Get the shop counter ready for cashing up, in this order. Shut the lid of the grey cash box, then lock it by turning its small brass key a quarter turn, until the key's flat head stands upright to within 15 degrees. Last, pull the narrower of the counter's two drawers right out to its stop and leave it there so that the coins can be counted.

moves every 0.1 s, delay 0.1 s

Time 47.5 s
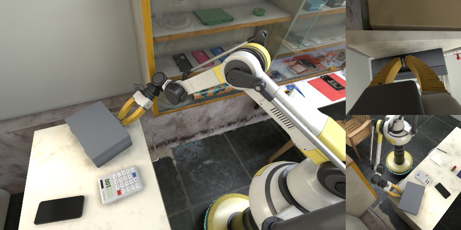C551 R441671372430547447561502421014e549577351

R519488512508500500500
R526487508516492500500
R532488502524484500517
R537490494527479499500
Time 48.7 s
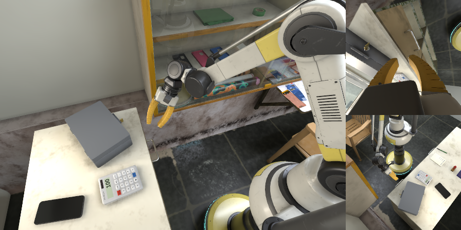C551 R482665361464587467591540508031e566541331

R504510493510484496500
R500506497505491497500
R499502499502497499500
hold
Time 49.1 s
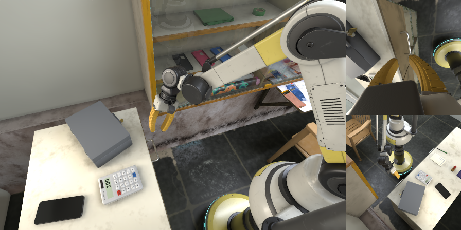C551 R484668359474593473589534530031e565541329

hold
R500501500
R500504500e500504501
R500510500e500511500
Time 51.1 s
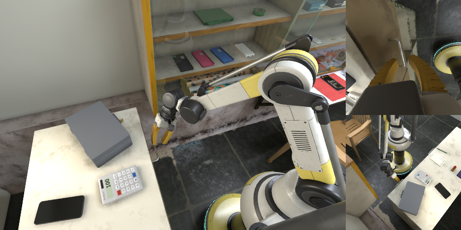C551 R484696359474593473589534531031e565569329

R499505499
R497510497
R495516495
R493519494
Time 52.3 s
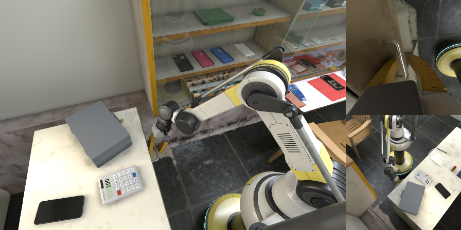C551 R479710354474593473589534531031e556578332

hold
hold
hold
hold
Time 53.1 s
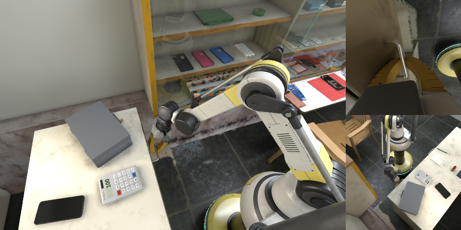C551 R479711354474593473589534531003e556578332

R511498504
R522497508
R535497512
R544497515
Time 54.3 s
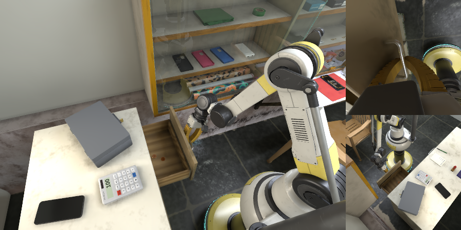C551 R526711370473592473589535531002e577570343

R538497513
R531497511
R523497508
R518497506
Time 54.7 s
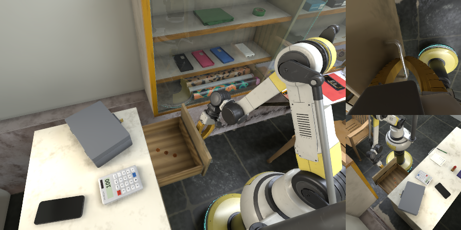C551 R539711375473592473589535531002e583569346

R515497505
R513497505
R511497504
R510497504
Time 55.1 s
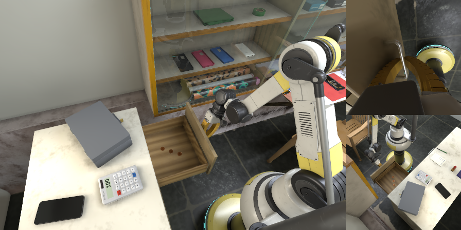C551 R544711377473592473589535531002e586569347

R508497503
hold
hold
R505497502
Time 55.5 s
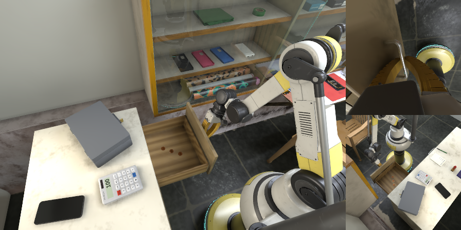C551 R544711377473593473589534530002e586569347

R503497501500500500521
R502497501
hold
hold
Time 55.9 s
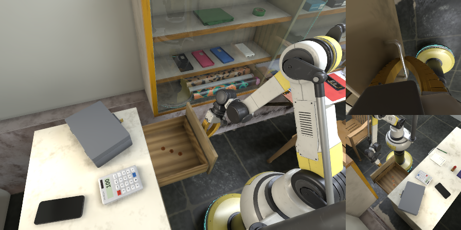C551 R544711377473593473589534530004e586569347

R502497501
hold
R499500500
R502493502
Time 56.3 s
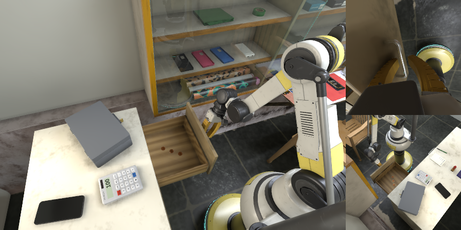C551 R545710377473593473589534530028e587568346

R505484505
R508475507
R510469509
R513466511
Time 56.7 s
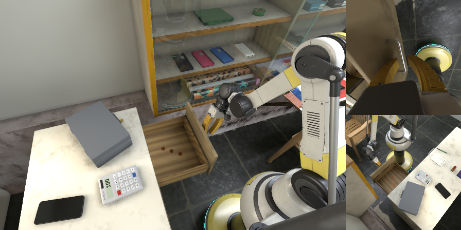C551 R548700380474593473589534530028e592563340

R515464513500500500540
R515466512500500500540
R513468511500500500540
R511473509500500500540
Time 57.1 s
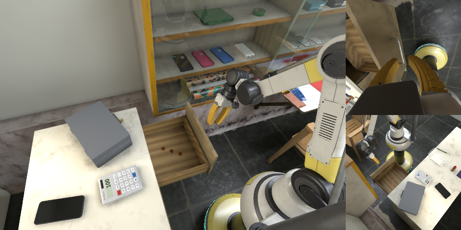C551 R554685385474592473589534530041e599556331

R509480507500500500540
R504490504500500500540
R501497502500500500540
R500500500500500500540
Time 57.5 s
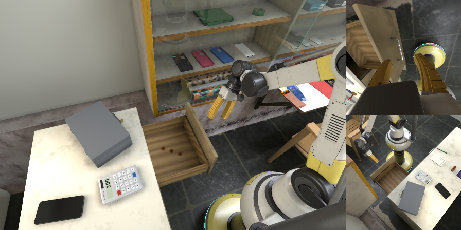C551 R557680387474592472589534531072e601554328

R500500500500500500530
R500500500
hold
hold
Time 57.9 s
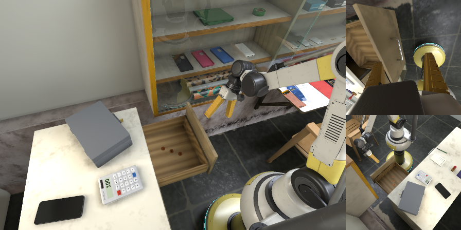C551 R557680387474592472589534531111e601554328

hold
hold
hold
hold
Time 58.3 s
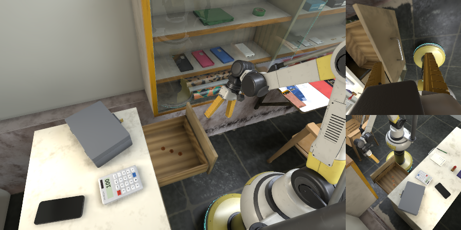C551 R557680387474592472589534531111e601554328

hold
hold
hold
hold
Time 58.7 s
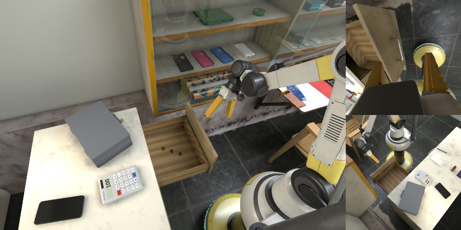C551 R557680387474592472589534531111e601554328

done
